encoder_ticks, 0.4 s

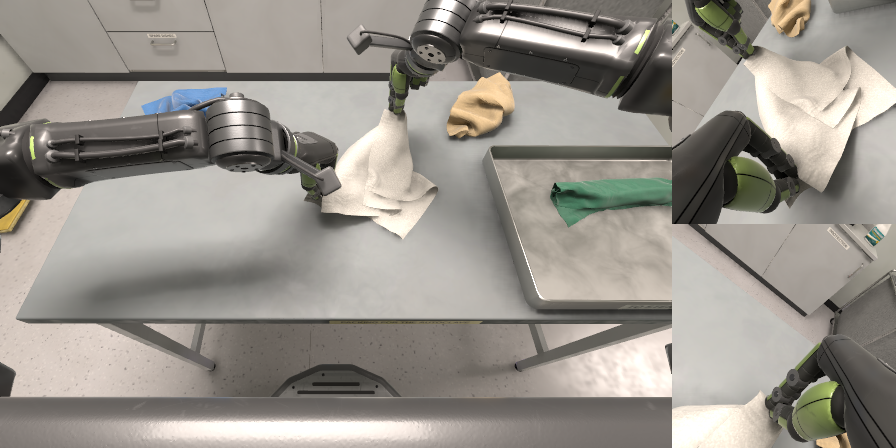R joints 94 30 -99 87 60 -64 66, 611 -115 921, 0 1 -100, 100 0 0, 0, tips 14 38 124, 23 42 122, 7 48 126, -10 43 56, -22 42 51. L joints 77 36 -86 120 50 -68 54, 435 29 885, 0 -1 -100, -82 57 0, 0, tips 15 -39 125, 22 -50 125, 7 -50 126, -10 -43 56, -22 -42 51. Torso joints 373. Base. Head 0 58. Camera 93 0 1327, 53 0 -85, 0 -100 0
3121,2391,922,3034,2736,1316,2799,0,14,38,124,23,42,122,7,48,126,-10,43,56,-22,42,51,2925,2460,1074,3417,2617,1269,2665,0,15,-39,125,22,-50,125,7,-50,126,-10,-43,56,-22,-42,51,373,0,0,2048,2048,2708

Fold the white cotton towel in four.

3097,2367,897,3015,2708,1345,2830,0,18,66,112,19,37,120,4,33,117,-10,44,56,-22,42,51,2935,2523,1080,3428,2678,1324,2561,0,19,-70,110,19,-37,120,4,-34,117,-10,-44,56,-21,-42,51,372,0,0,2048,2048,2708
